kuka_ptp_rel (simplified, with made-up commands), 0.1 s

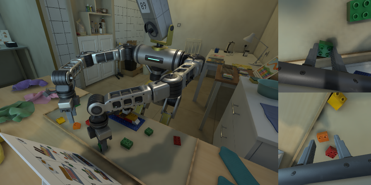R joints 82 33 -82 71 -97 92 -97, 547 -206 70, 0 0 -100, -71 -70 0, 45. L joints 85 -3 -98 42 -87 81 22, 561 1 27, 0 0 -100, 38 92 0, 30. Torso joints 313. Base. Camera 802 303 493, -76 -43 -49, -51 86 5

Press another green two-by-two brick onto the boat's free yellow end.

L: GRIP(1.3)
